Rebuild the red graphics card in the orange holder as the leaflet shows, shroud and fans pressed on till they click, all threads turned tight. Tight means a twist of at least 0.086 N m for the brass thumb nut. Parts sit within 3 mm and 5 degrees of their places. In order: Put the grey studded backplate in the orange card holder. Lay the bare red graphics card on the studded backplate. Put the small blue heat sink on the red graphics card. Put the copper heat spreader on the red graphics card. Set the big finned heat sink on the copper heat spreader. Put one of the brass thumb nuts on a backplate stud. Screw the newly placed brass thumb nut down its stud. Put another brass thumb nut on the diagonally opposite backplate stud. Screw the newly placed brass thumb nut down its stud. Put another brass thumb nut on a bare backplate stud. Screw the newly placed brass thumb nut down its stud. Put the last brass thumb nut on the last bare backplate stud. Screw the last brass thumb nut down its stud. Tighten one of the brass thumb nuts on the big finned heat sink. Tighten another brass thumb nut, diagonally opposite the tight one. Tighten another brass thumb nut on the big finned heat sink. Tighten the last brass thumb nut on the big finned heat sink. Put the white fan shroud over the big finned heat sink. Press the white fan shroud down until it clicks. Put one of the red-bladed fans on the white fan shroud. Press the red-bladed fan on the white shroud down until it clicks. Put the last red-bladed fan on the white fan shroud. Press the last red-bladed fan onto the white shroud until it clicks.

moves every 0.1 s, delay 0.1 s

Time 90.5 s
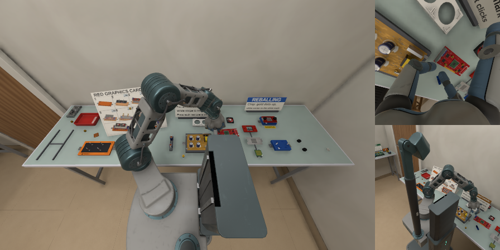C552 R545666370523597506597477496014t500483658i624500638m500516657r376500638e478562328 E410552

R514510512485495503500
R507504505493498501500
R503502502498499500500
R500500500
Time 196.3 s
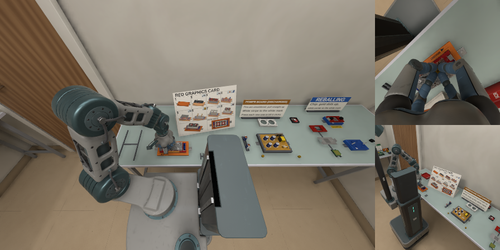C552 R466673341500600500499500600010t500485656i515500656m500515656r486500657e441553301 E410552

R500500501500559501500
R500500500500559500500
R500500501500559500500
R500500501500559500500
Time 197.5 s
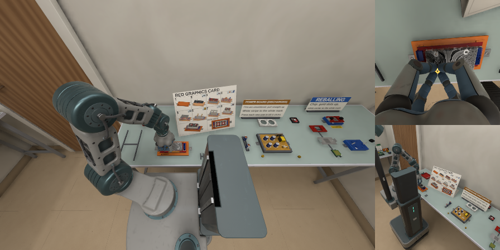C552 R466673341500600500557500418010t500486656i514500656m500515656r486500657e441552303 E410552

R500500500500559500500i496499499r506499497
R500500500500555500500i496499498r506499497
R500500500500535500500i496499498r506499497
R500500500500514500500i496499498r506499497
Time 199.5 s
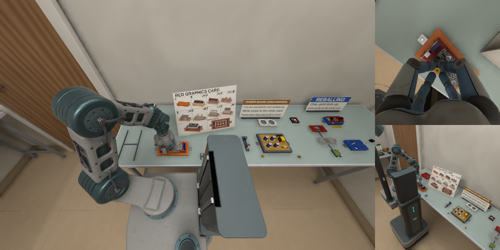C552 R466672341500600500599500511018t500481657i518500657m500518657r481500658e441553300 E410552

R500500500501440500500
R500500500500440500500
R500500500500439499500
R500500500500439499500
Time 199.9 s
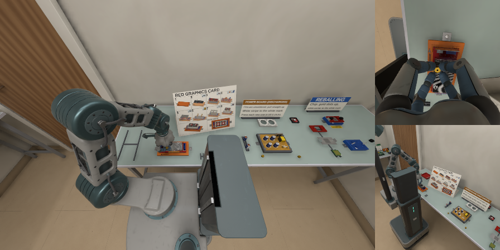C552 R467672341500600500555500583018t500481657i518500657m500518657r481500657e441554299 E410552

R500500500500439500500
R500500500500439500500
R500500500500439500500
R499499500500439499500e498500500
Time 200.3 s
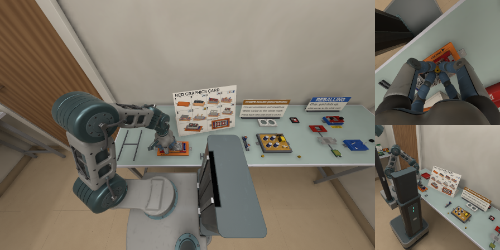C552 R467672341499600500471500596018t500481657i518500657m500518657r481500657e441555298 E410552

R500500500500439499500
R500500501500439500500
R500500500500439500500e500499501
R500500500500440500500
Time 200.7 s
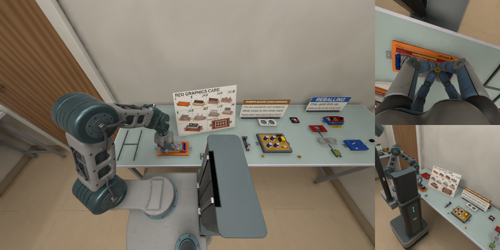C552 R466672341500600500408500538018t500481657i518500657m500518657r481500657e441555297 E410552

R500501500500440500500
R500501500501439500500
R500501499501439500500
R500501500500452499500
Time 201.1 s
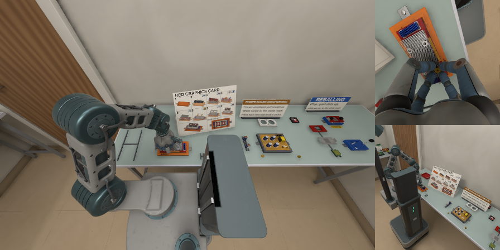C552 R466673341499600500411500454018t500481657i518500657m500518657r481500657e442556297 E410552

R500501500500475499500
hold
R500500500
hold
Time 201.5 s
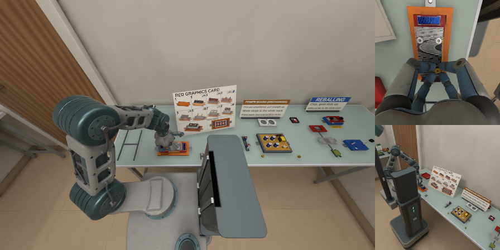C552 R467673341500600500432500427018t500481657i518500657m500518657r481500657e442556296 E410552

Rt500504500i496500500m500496500r505500500
R500500500500501500500t500502499i496500498m500496498r504500498
R500500500500502500500t500504500i497500500m500497500r504500500
R500500500500504500500t500502499i497500498m500497498r503500498
R500500500500507500500t500502499i496500498m500496498r504500498
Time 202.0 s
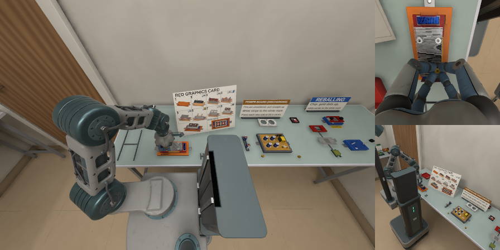C552 R466673341500600500430500428014t500484657i516500657m500516657r484500657e442556296 E410552

R500500500500519500500t500503499i494500498m500494498r505500498
R500500500500534500500i495500498
R500500500500547501500t500503499
R500500500500554501500i495500498m500495498r505500498
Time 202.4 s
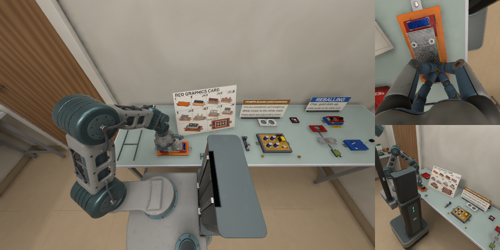C552 R466673341500600500413500450011t500485657i515500657m500515657r485500657e442556297 E410552

R500500500500558500500t500504498i494500497m500494497r506500497
R500500500500559500500
R500500500500559500500t500503498
R500500501499559501500
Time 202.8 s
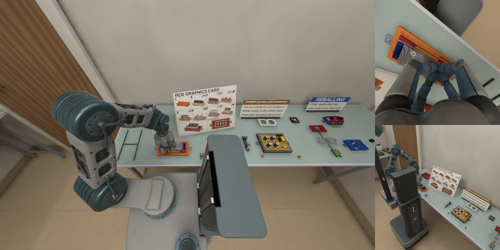C552 R467673341500600501404500528010t500486657i514500656m500514657r486500657e441555298 E410552

R500500500500559501500
R500500500500559500500
R500500500500559500500
R500500500500559501500
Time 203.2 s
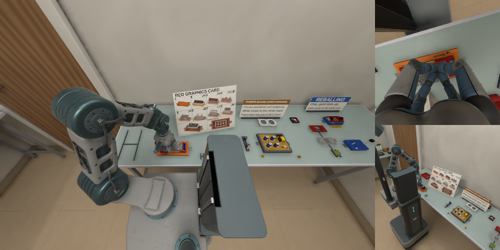C552 R466673341500600501458500591010t500486656i514500656m500514657r486500656e441554300 E410552

R500500500500558501500
R500500500500558501500
R500500500500559500500
R500500500500559500500
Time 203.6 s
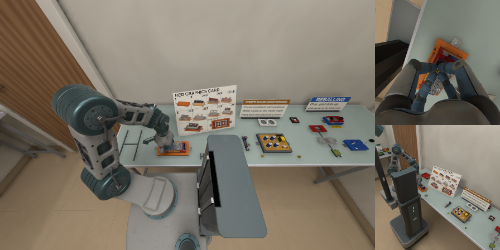C552 R466673341500600500540500592010t500486656i514500656m500514657r486500656e441553301 E410552

R500500500500559500500
R500500500500559501500
R500500500500559501500
R500500500500559501500e501502499
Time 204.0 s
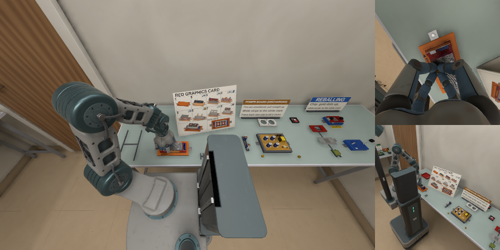C552 R466673341500600500595500530010t500486656i514500656m500514657r486500656e441552303 E410552

R500500500500559500500
R500500500500558500500
R500500500500558500500i495500498
R500500500500559500500t500502499
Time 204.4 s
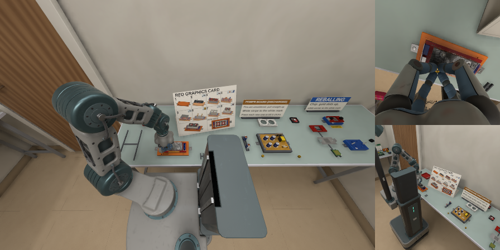C552 R467673341500600500586500449009t500486656i514500656m500514656r486500656e441552303 E410552

R500500500500559500500e500502498
R500500500500559501500
R500500500500559500500
R500501501500555500500
